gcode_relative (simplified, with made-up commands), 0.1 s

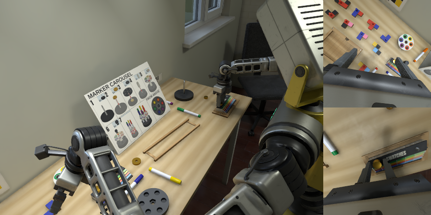R 427 -399 52, -1 0 -100, -8 -100 0, 34. L 491 478 222, 43 25 -87, 50 -87 0, 110. Base. Camera 46 621 732, 51 -66 -56, -80 -60 -3

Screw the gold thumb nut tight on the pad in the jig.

T1 G91 G1 X0.0 Y0.0 Z0.0 A-0.2 B0.1 C11.7 S33.6
